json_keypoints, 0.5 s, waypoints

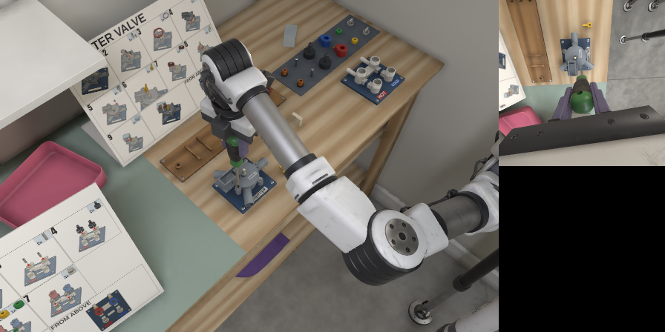R 676 291 225, -1 -2 -100, -98 -18 2, 31. Base. Camera 299 631 931, 38 -39 -84, -71 -70 0
{"arm": {"points": [677.7, 293.7, 345.0, 701.3, 295.6, 224.6, 650.7, 286.4, 225.5]}, "base": [0.0, 0.0, 0.000]}

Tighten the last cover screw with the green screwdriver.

{"arm": {"points": [684.6, 291.9, 336.9, 693.0, 272.2, 217.0, 670.3, 307.2, 216.9]}}
